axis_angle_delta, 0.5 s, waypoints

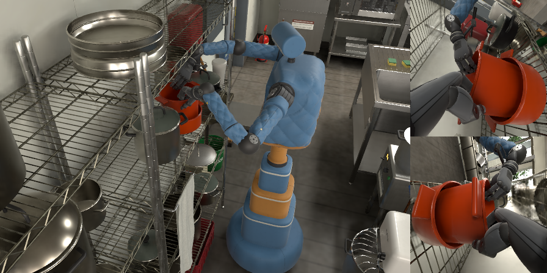R 573 214 1394, 57 26 -78, -31 95 8, 0, tips 17 38 123, 24 51 124, 6 58 125, -14 66 121. L 480 373 1394, 53 12 -84, -51 83 -21, 0, tips 16 -34 123, 24 -47 123, 6 -52 124, -13 -41 59. Camera -69 1729 2314, 24 -76 -61, -95 -31 1

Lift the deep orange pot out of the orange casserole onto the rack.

right position: -0.1 0.0 5.7; rotation: 0.22 0.01 -0.98 1.0; gripper: 0.0; thumb: 0.4 2.5 -1.2; index: -0.1 -1.3 -0.6; middle: 0.0 -1.1 -0.5; ring: 0.0 -0.3 -0.1
left position: -0.1 0.0 5.7; rotation: 0.25 0.35 0.90 0.4; thumb: 0.5 -2.6 -1.0; index: -0.1 1.0 -0.5; middle: 0.0 1.3 -0.8; ring: 0.0 -0.1 -0.1
